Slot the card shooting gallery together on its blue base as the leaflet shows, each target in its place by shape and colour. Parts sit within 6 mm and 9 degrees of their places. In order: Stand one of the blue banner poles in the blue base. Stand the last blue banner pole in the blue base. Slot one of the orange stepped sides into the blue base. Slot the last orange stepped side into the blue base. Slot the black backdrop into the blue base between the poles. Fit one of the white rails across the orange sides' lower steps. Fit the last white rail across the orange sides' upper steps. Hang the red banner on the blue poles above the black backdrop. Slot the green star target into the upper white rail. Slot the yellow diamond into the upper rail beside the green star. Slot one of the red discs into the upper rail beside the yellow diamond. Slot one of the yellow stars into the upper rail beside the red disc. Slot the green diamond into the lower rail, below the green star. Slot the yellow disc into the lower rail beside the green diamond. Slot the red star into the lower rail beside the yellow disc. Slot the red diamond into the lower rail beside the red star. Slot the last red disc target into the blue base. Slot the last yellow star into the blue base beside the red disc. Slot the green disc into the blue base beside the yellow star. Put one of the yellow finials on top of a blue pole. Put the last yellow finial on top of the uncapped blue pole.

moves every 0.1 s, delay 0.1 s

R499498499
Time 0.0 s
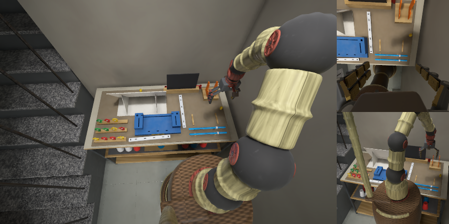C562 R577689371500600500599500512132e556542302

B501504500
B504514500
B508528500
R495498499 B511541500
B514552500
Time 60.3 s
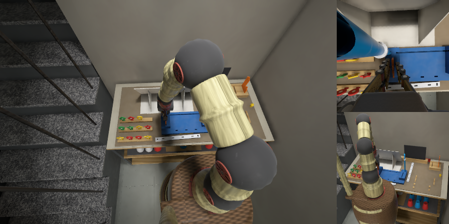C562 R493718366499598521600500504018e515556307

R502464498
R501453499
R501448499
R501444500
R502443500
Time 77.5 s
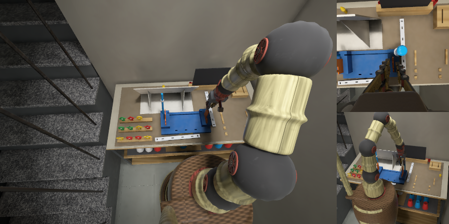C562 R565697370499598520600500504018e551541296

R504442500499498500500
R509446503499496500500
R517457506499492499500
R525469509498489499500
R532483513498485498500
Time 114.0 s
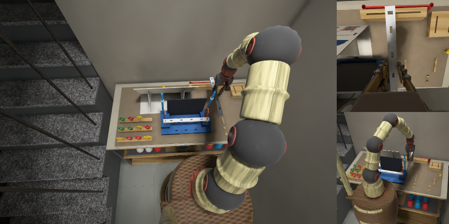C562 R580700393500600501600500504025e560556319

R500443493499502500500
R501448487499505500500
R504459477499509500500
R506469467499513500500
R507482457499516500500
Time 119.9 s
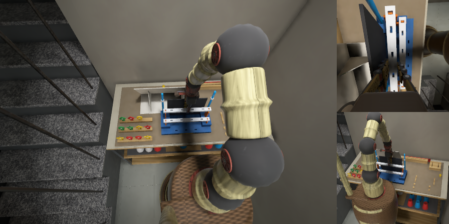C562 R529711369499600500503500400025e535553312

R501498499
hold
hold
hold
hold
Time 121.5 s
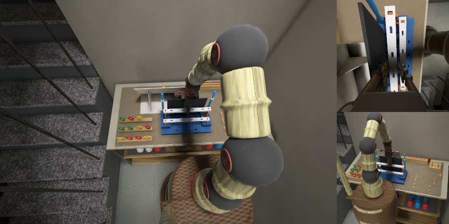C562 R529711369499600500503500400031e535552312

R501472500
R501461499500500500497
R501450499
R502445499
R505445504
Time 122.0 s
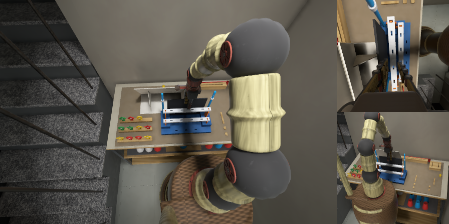C562 R529691369499600500503500400028e536542299

R509450512
R515461522
R520472531
R526485540
R530495545
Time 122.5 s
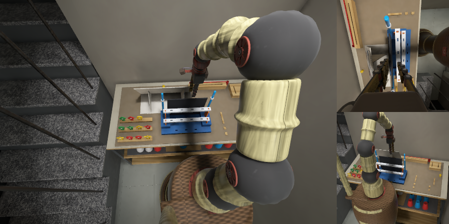C562 R537673382499600500503500400028e540539299

R532500546
R532501546
R531500546
R531501546
R531501547501501499500
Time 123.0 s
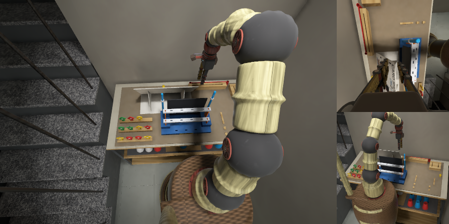C562 R553674405499600499503499400028e546549315

R531502547
R531502547
R530502546
R530502546
R530501546
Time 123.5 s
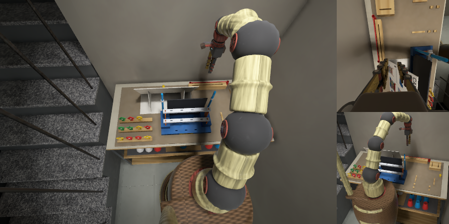C562 R568676428499600499502499400028e554565332

R530504546
R528508544
R524518538
R519527531
R512540520
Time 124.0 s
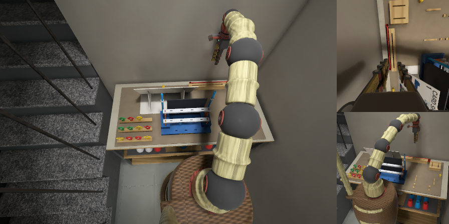C562 R582684449499600498502498400028e561590348

R506548511
R502554503
R499554500
R499554499
R498552499
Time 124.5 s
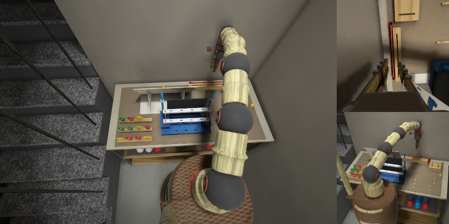C562 R584710452499600499502499400028e563608354

R498546498
R498536498
R499523498
R499513497
R499505497
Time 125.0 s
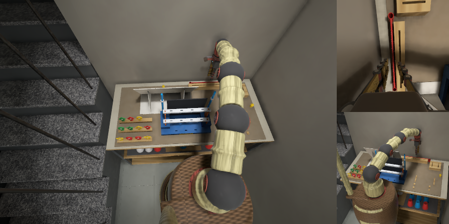C562 R584728452499600499502499400028e564619355

hold
hold
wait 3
R497497497
hold
hold
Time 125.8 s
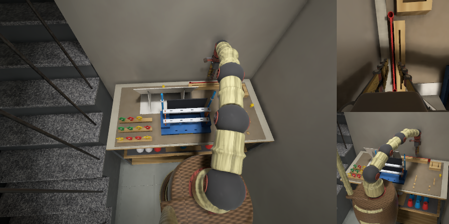C562 R584728452499600500502500400028e563618355

hold
hold
B500496500
B499485500
R500497498 B497471501
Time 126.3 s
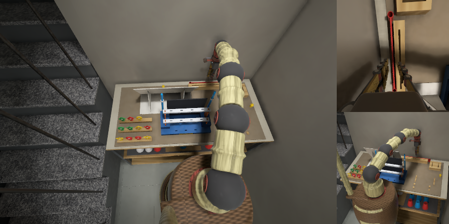C562 R585728452500600500502500400028e566618355

B496457501
B496448501
B496443501
B495443502
B495447502
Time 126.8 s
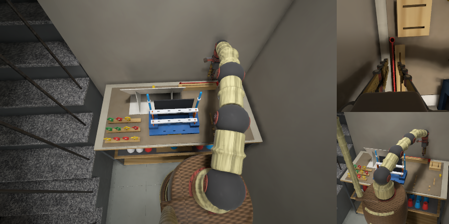C562 R583728452499600500502500400028e563618355

B496456501
B497468500
B499484500
hold
hold
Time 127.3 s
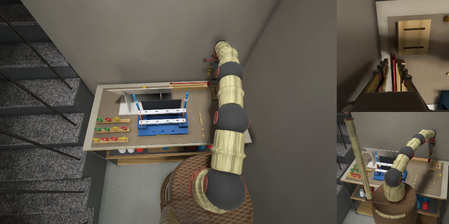C562 R582728452499600500502500400028e561618355

hold
hold
hold
hold
hold
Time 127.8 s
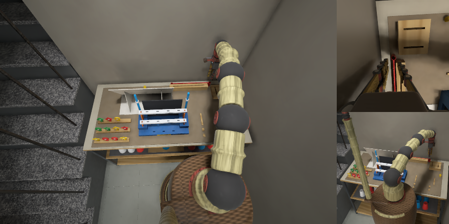C562 R583728452499600500502500400028e563618355

hold
R500501497
R502506496
R504513495
R503517495500500499500
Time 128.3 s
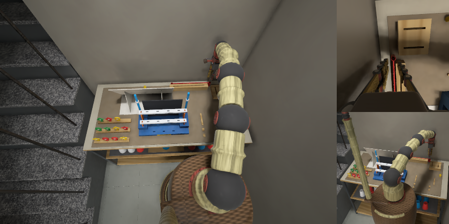C562 R585731451499600500502500400028e564620356

R502519496
R499519497
R499513499
R499508498
hold
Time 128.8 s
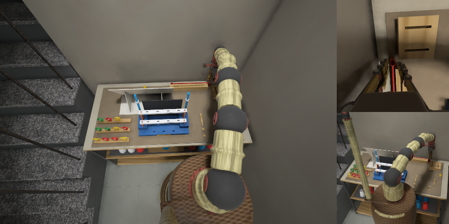C562 R585740451500600499502499400028e564627356

hold
hold
R499499498
R499501498
R499503497
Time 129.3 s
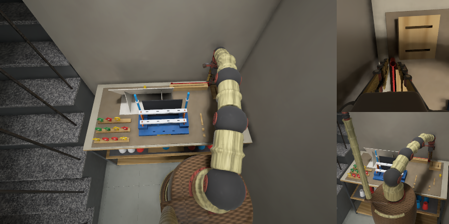C562 R585740451500600499502499400028e564627356

R500503497
R500504497
R500504497
R499504497
R499502498
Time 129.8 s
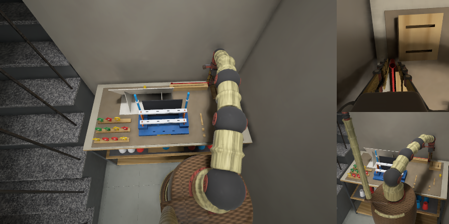C562 R585743450500600499502499400028e564630356

hold
hold
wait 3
R500498497
hold
hold
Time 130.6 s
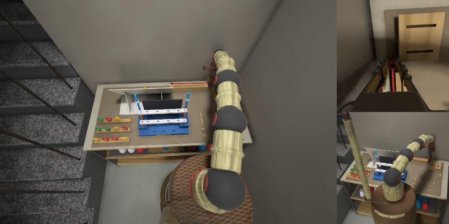C562 R586744450500600499502499400028e565630356

hold
R499497498501500500486
hold
R499497498500500500500
hold
R499498498
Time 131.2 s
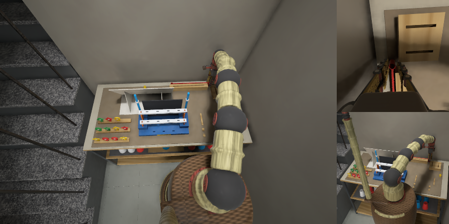C562 R586744450500600500502500400021e565630356

hold
hold
R499498497500500500495
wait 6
R499493498
R499486497
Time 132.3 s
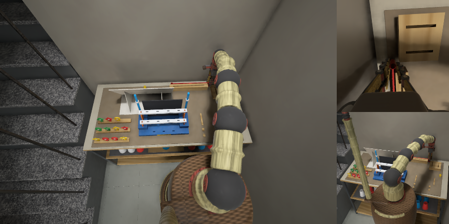C562 R586744450500600499502499400019e565630356

R499475498
R499468498
R499466498
R499469497
R499476498
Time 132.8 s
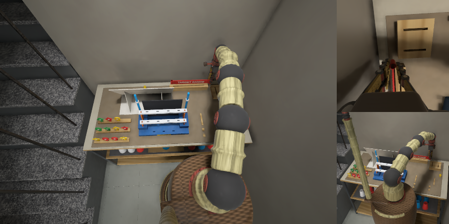C562 R586732450500600500502500400019e564618355

R499483498
R499491498
hold
hold
hold
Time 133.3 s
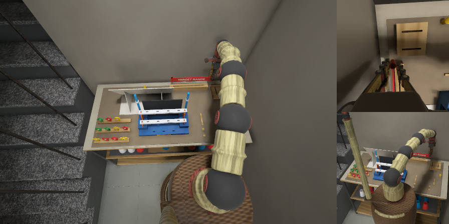C562 R586727450500600499502499400019e564616355

R499492497
R500487496
R502482491
R505482483
R510487473
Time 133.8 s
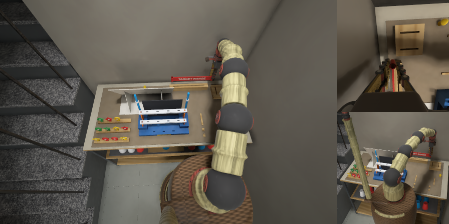C562 R587722447500600500502500400019e565608352

R514495464
R518503456
R520505452
R520506450
R520506450
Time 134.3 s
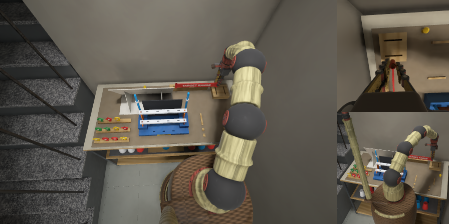C562 R595723426500600500502500400019e570591343

R519507452
R518511455
R515519463
R511526473
R506529484
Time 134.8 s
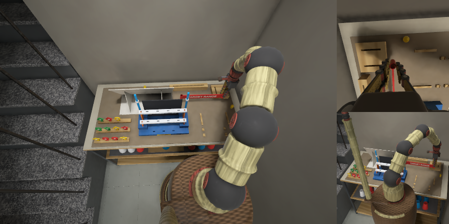C562 R604731407500600500502500400019e576587337

R502528492
R500520497
R500511499
R499503498
hold
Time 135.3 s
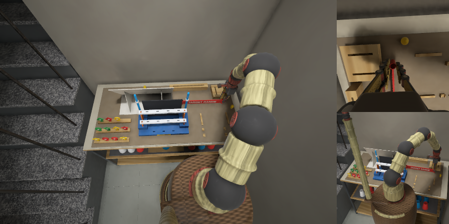C562 R604741405500600499502499400019e577593339

hold
hold
hold
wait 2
R500498500
hold
